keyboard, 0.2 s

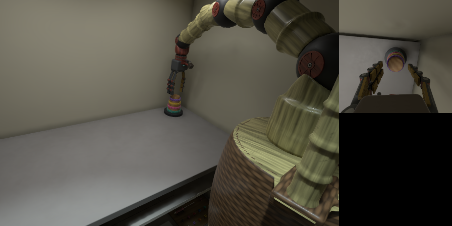R 87 425 1222, -1 100 1, 72 0 70, 79. Base. Camera 1432, 5 43 90, 99 -11 0

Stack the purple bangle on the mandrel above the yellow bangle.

> d12 r38 s14 z8
